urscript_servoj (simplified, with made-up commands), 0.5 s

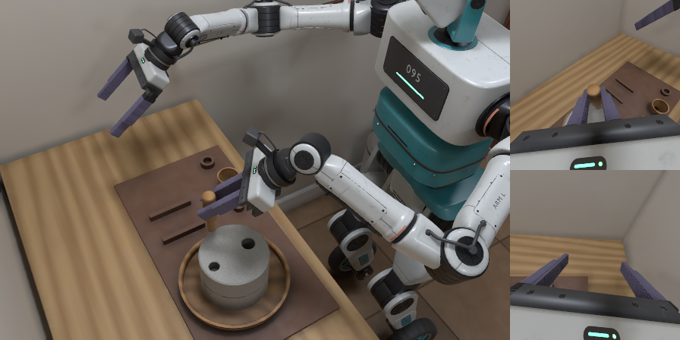R joints 80 34 -58 69 -132 68 31, 762 -286 1079, 74 -2 -67, -3 -100 0, 128. L joints 78 30 -64 93 -123 68 29, 652 55 1067, 64 -37 -68, -50 -87 0, 26. Torso joints 369. Base. Camera 836 663 1869, -29 -61 -74, -91 41 2
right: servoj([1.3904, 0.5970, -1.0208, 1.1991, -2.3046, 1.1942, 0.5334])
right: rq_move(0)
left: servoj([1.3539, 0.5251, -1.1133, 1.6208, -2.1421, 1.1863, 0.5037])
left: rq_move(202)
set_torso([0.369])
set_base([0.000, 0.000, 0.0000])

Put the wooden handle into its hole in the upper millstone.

right: servoj([1.3903, 0.5974, -1.0212, 1.2001, -2.3054, 1.1948, 0.5344])
left: servoj([1.3215, 0.6473, -1.0729, 1.5808, -2.0961, 1.1347, 0.4089])
left: rq_move(223)
